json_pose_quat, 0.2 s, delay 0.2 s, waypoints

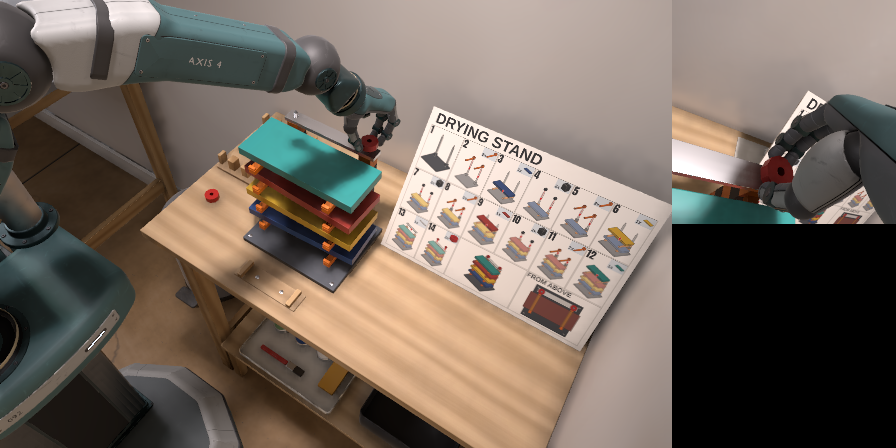R 301 609 262, 0 2 -100, 40 92 1, 22, tips 15 27 123, 24 64 125, 7 66 125. Base. Camera 619 31 874, -34 51 -79, 83 56 1
{"arm": {"position": [0.301, 0.609, 0.262], "rotation": [0.003, -0.204, -0.979, -0.008], "gripper": 0.022, "thumb": [0.015, 0.027, 0.123], "index": [0.024, 0.064, 0.125], "middle": [0.007, 0.066, 0.125]}, "base": [0.000, 0.000, 0.000]}

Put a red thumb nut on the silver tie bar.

{"arm": {"position": [0.302, 0.609, 0.262], "rotation": [0.098, -0.333, -0.937, -0.041], "gripper": 0.008, "thumb": [0.019, 0.056, 0.113], "index": [0.022, 0.052, 0.120], "middle": [0.006, 0.051, 0.119]}}
